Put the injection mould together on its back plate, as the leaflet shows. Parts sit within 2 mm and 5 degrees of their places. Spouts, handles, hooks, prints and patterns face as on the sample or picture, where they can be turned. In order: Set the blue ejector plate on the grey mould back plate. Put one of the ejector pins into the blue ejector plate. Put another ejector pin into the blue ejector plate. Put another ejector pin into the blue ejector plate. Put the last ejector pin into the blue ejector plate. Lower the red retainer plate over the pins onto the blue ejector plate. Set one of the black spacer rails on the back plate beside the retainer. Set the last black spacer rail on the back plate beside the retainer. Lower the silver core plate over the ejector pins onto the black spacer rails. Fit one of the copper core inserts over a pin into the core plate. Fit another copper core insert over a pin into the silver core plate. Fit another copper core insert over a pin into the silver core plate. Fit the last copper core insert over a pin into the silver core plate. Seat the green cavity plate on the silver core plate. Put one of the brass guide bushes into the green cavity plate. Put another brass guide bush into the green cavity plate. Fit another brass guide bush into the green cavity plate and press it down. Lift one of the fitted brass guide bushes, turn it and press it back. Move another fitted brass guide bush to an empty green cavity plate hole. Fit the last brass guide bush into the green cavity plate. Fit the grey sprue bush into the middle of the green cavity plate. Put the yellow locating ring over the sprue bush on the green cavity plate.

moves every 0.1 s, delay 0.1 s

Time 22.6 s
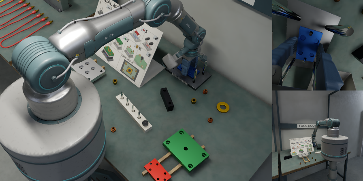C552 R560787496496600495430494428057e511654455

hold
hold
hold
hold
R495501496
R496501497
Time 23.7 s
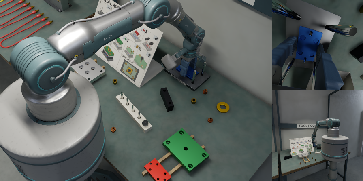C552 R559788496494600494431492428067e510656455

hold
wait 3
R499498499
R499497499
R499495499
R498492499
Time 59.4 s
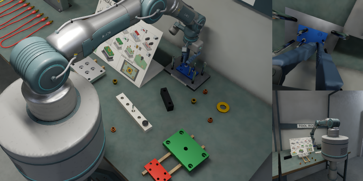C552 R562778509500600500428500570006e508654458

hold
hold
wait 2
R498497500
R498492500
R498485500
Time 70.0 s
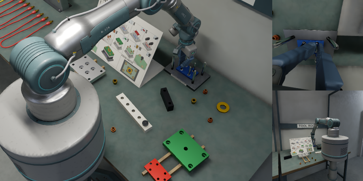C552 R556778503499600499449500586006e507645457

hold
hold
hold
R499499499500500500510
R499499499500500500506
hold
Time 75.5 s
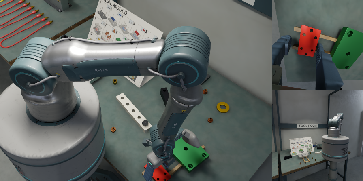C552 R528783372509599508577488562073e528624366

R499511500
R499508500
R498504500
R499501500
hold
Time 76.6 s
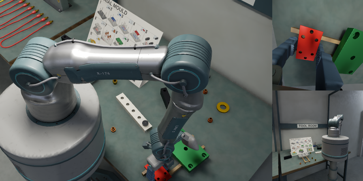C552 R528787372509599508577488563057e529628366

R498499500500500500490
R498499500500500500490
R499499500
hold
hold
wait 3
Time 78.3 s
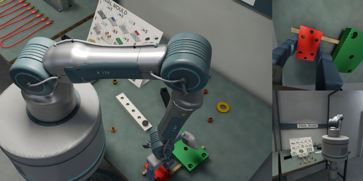C552 R528783372509599508577488563057e529625366

R500478505499496500500
R502481509499492501500
R504486514498487501500
R505491517498483502500
R505494520497481501500
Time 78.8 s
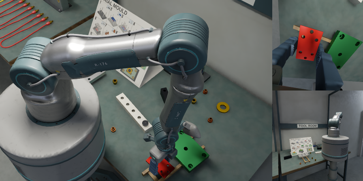C552 R529776378507600507566491575057e527617373

R505495521497481501500
R504495522498481501500
R504495522498480502500
R504495521498480502500
R504495522498480501500
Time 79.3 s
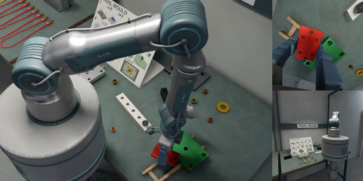C552 R533774388502600504536496593057e527615386

R504495522498480501500
R504495523498481501500
R503495523498481501500
R503495523498480501500
R503495523498480501500
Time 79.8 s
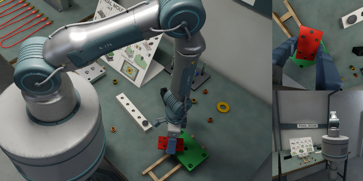C552 R536772400500600500502500600057e526613399

R503495523498480502500
R502495523498481502500
R503495524499481502500
R504495524499480502500
R504495525499480502500
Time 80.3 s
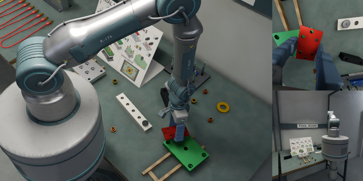C552 R539770412497600496468503595057e523612410

R504494525499480501500
R504494525499480501500
R505494525499480502500
R505494526499481502500
R505494526499481502500
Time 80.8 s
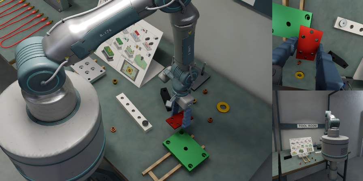C552 R542768424496600493437503578057e520612420

R505494526499480502500
R505494527499480502500
R506494527499481502500
R505494528500481502500
R505494528500480502500
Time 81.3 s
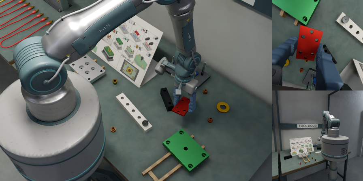C552 R545766438495599489414501551057e516613430

R505493528500480502500
R506493528500480502500
R506493529500481502500
R506494529501481503500
R506494529501480503500
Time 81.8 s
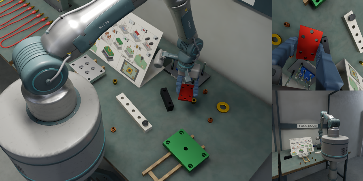C552 R548763453495599488402497519057e513615437

R506493529501480502500
R506493530501480502500
R506493530501481502500
R506493530502481503500
R507493530502481503500
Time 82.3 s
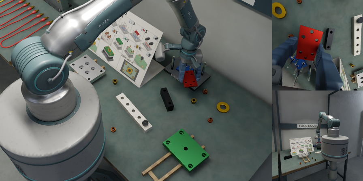C552 R552760469494599488402491481057e511619444

R507493530502480503500
R506494531502480502500
R506493531503481502500
R506493531503481502500
R506493529503481502500
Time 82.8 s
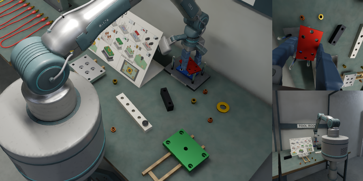C552 R556758484493599489414488451057e509625449

R505494528503481502500
R504498524503484502500
R503503520503487501500
R502512512502492501500
R500518506501496500500
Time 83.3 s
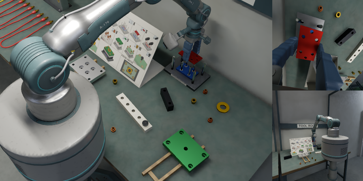C552 R558760495492599491430488430057e508633453

R499521501
R499518500
R499513499
R499507499
R499502499
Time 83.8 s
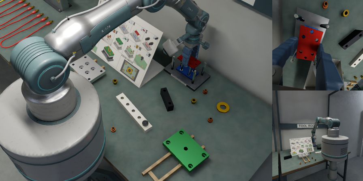C552 R558768496492599491430488429057e509640454

R499499500500499500500
hold
hold
R499499499
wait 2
R500498498
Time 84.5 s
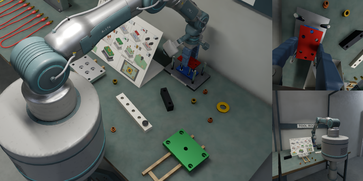C552 R558768496492599491431488429057e509641455

hold
hold
hold
R498499500501500500500
R499500501502500499500
R499502501
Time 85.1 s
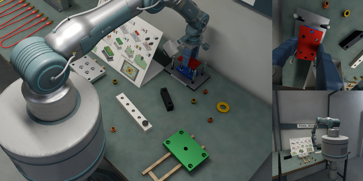C552 R559769496493599492431489429057e509640454

R499503501502500498500
R499505500
R499506500
R499508499
R499511500
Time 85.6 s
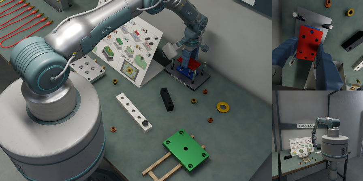C552 R559773496494600493431491429057e510642455

R499513499
R499514500
R499515499
R499515500
R499514499
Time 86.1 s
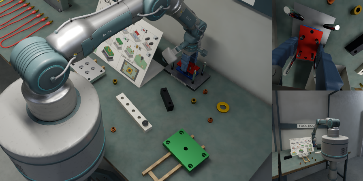C552 R559780496494600493431491429057e510650455

R499512500
R498508499
R499504499
R499501499
hold
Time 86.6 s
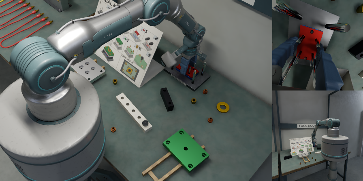C552 R559785496494600493431491429057e510654455

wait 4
R499497500
hold
hold
hold
R499499499500500500510
R499499499500500500503
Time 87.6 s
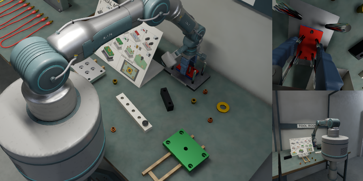C552 R559785496494600493431491429057e510654455

hold
R499498500
hold
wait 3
R499490500
R499480500
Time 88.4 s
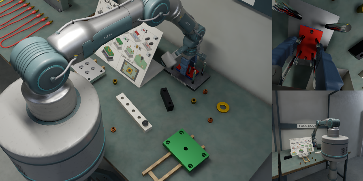C552 R558785496494600493431491429060e510653455

R499463499
R498451498500500500480
R495448494500502500500
R491456488499504501500
R484472477499508502500
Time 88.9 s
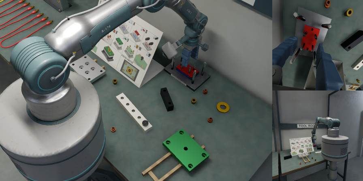C552 R557765495494600494429492430042e508632453

R478488467498512503500
R472503457498516503500
R469510453498517503500
R467514450498518504500
R467514451498518504500
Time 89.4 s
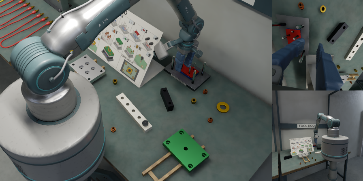C552 R544764474488599494414486451040e510620446

R470514455498517503500
R473514460498514503500
R480515471499510503500
R487514481499507502500
R493513491
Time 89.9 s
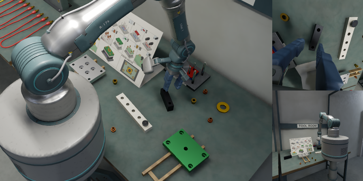C552 R533771457482598495406482471040e514620440

R496511497
R499508500
R499504500
R499501500
hold
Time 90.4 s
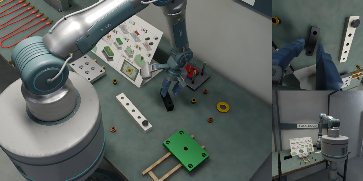C552 R532776456482598495406481473040e515623441

hold
hold
R499501500
R499504500
R499508500
R499511500
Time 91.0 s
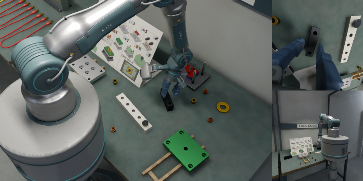C552 R532778456482598495406481473040e515625441

R498513499
R498512499
R499509500
R499506500
hold
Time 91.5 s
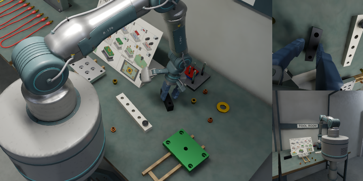C552 R532784456482598494406481473040e516630442

hold
R499499500500500500460
hold
hold
hold
hold
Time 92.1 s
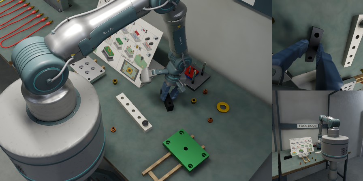C552 R532784456481598494406481473027e516631442

hold
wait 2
R499495499
R499490499
R499482500
R499476502500499499500
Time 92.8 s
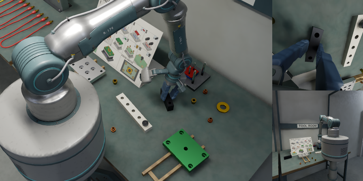C552 R532781456481598495406481473027e516628442

R501475505500495499500
R502477507500491500500
R504482512500487500500
R506486515500483500500
R506489517500480500500
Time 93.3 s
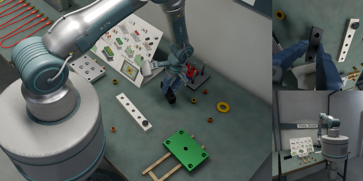C552 R533772459483598492410481460027e512621443

R506489518500480500500
R506489518500480499500
R507489518500480499500
R507490517500480499500
R507490517500480500500
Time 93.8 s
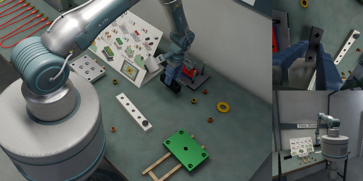C552 R537768469487598486430481431027e508621448

R507489518500480500500
R506489518500480500500
R507489518500480499500
R507490517501480499500
R507489518501479499500
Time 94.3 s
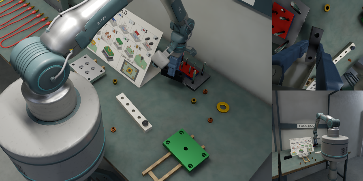C552 R541763478492598482459481411027e505622453

R507489517500480500500
R507489518500480500500
R507490518500480500500
R507489518500479499500
R507489517500480499500
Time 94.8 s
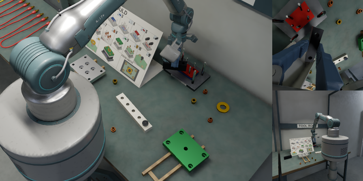C552 R545759487499598481493481402027e501622456

R507489518501480499500
R507490518501480500500
R507489518500480500500
R507489518500480499500
R507489518500480499500
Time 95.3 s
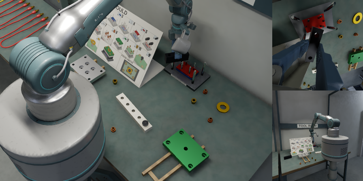C552 R549754497507598482531480407027e499623459

R507489517501480499500
R507489517501480500500
R507489518500480500500
R506491517500481500500
R505495514500484499500
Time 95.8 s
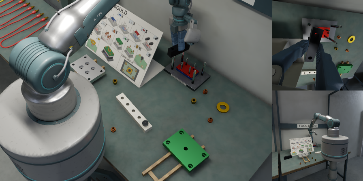C552 R553750506512598484559480422027e497625461

R504500509501489499500
R502505505501493500500
R501507502
R500508500500499500500
R500506499
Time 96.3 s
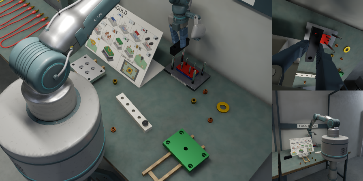C552 R555753510514598487570481431027e497628463

R499504499
hold
hold
hold
R500499499
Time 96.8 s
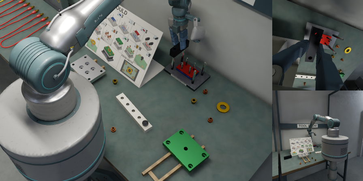C552 R555755510515598487570480431027e497629463

R500501499500499501500
R500503499
R500504499
R499505498
R499506498
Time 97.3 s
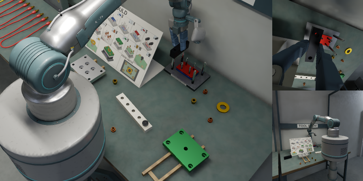C552 R555758510514598487571481432027e498632463

R499509499
R499511499
R499513499
R499514499
R499516499
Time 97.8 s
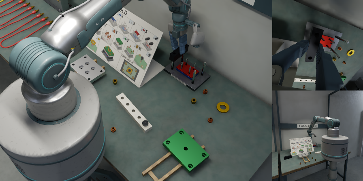C552 R555765510514598487571481432027e499637464

R500515499
R499516499
R499515499
R499515499
R499514499
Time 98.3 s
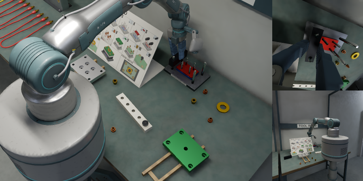C552 R555774510514598486571481432027e499645465

R499514499
R499513499
R499509499
R500504499
R499500499
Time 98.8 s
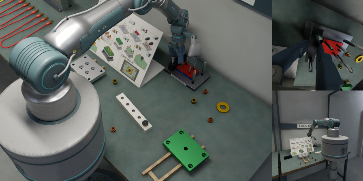C552 R555780510514598487571481432027e500651465

hold
R499498499
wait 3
R499498499500500500510
R499498499500500500503
hold
